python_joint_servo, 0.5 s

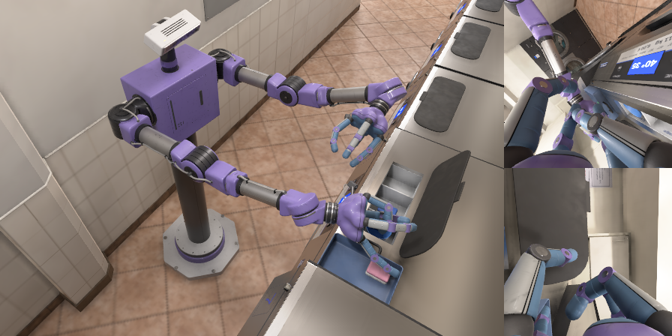R joints 86 -5 19 75 -28 -11, 1041 -73 1414, 89 46 8, 28 -67 69, 55, tips 0 -40 179, -26 0 113, 0 35 179, -135 3 164. L joints 87 5 31 120 -133 -6, 779 83 1376, 0 -91 -41, -19 40 -89, 0, tips 0 -26 162, 40 0 179, -1 -35 190, -32 -4 190. Camera 1054 -734 2217, -42 51 -75, 76 65 1
right.servo_j([1.497, -0.083, 0.331, 1.303, -0.494, -0.188])
right.gripper.move(0.055)
right.move_thumb(0.000, -0.040, 0.179)
right.move_index(-0.026, 0.000, 0.113)
right.move_middle(0.000, 0.035, 0.179)
right.move_ring(-0.135, 0.003, 0.164)
left.servo_j([1.518, 0.093, 0.533, 2.086, -2.322, -0.107])
left.gripper.move(0.000)
left.move_thumb(0.000, -0.026, 0.162)
left.move_index(0.040, 0.000, 0.179)
left.move_middle(-0.001, -0.035, 0.190)
left.move_ring(-0.032, -0.004, 0.190)

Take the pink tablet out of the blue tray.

right.servo_j([1.523, -0.081, 0.347, 1.034, -0.721, -0.006])
right.move_thumb(0.000, -0.039, 0.179)
right.move_ring(-0.142, -0.006, 0.158)
left.servo_j([1.521, 0.092, 0.528, 2.083, -2.320, -0.111])
left.move_thumb(0.000, -0.029, 0.159)
left.move_index(0.040, 0.000, 0.180)
left.move_middle(-0.001, -0.032, 0.190)
